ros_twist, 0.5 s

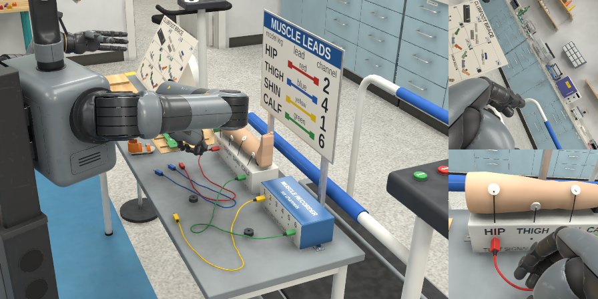R 518 75 77, 26 39 -88, 70 -71 -11, 28, tips 17 24 123, 26 70 125, 6 69 124, -13 41 66. L 441 330 390, 60 -80 -2, -78 -59 21, 96, tips 17 13 122, 29 -106 123, 6 -107 125, -18 -107 121. Base. Camera -547 -1249 941, 60 66 -46, 74 -67 0

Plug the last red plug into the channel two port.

right_twist: {linear: {x: -0.028, y: 0.018, z: -0.040}, angular: {x: -0.39, y: 0.00, z: 0.57}}
right_gripper: {position: 0.029}
right_thumb: {thumb_x: 0.000, thumb_y: 0.000, thumb_z: 0.000}
right_index: {index_x: 0.000, index_y: 0.000, index_z: 0.000}
right_middle: {middle_x: 0.000, middle_y: 0.000, middle_z: 0.000}
right_ring: {ring_x: 0.000, ring_y: 0.000, ring_z: 0.000}
left_twist: {linear: {x: 0.000, y: 0.000, z: 0.000}, angular: {x: 0.00, y: 0.00, z: 0.00}}
left_gripper: {position: 0.096}
left_thumb: {thumb_x: 0.000, thumb_y: 0.000, thumb_z: 0.000}
left_index: {index_x: 0.000, index_y: 0.000, index_z: 0.000}
left_middle: {middle_x: 0.000, middle_y: 0.000, middle_z: 0.000}
left_ring: {ring_x: 0.000, ring_y: 0.000, ring_z: 0.000}
cmd_vel: {linear: {x: 0.000, y: 0.000}, angular: {z: 0.000}}
